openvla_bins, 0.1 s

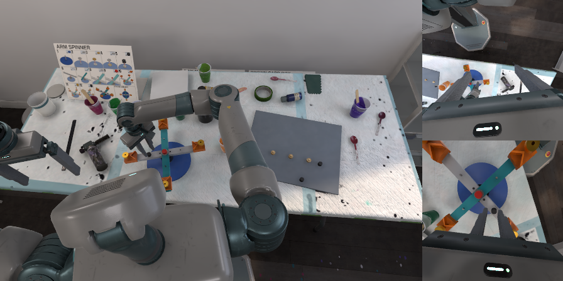R -272 43 1127, 7 51 86, -66 67 -35, 30. L -430 92 696, 7 51 86, -98 19 -3, 128. Base. Camera 1098, -7 -51 -86

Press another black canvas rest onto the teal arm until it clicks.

146 117 125 128 128 128 60 128 128 128 128 128 128 255 128 128 128
